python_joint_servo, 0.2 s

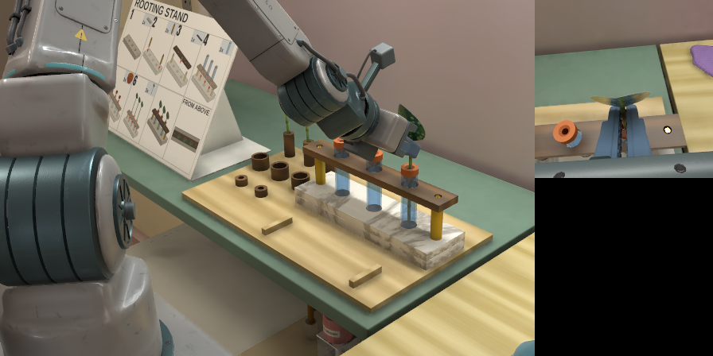R joints -52 42 -48 129 -15 -32 45, 612 72 172, 79 -2 -61, -2 -100 0, 5. Torso joints 569. Camera -136 -553 624, 55 70 -45, 77 -64 -7
arm.servo_j([-0.901, 0.738, -0.835, 2.253, -0.267, -0.565, 0.778])
arm.gripper.move(0.005)
torso.move(0.569)

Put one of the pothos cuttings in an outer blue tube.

arm.servo_j([-0.894, 0.760, -0.825, 2.251, -0.257, -0.583, 0.779])
arm.gripper.move(0.006)
